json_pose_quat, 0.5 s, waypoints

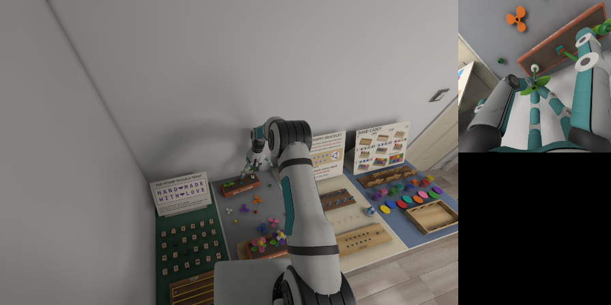R 705 0 157, 0 0 -100, 93 37 0, 12, tips 0 -15 147, 97 -32 141, 7 11 147, -7 12 147, -98 -31 141. Base. Camera 24 183 1009, 69 -4 -73, -5 -100 0
{"arm": {"position": [0.705, 0.000, 0.157], "rotation": [0.000, -0.563, -0.826, 0.000], "gripper": 0.012, "thumb": [0.000, -0.015, 0.147], "index": [0.097, -0.032, 0.141], "middle": [0.007, 0.011, 0.147], "ring": [-0.007, 0.012, 0.147], "little": [-0.098, -0.031, 0.141]}, "base": [0.000, 0.000, 0.000]}

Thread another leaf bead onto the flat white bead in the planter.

{"arm": {"position": [0.701, 0.002, 0.137], "rotation": [0.001, -0.567, -0.823, 0.003], "gripper": 0.000, "thumb": [0.000, -0.009, 0.144], "middle": [0.005, 0.007, 0.144], "ring": [-0.006, 0.008, 0.144], "little": [-0.097, -0.031, 0.141]}, "base": [0.001, 0.000, 0.000]}
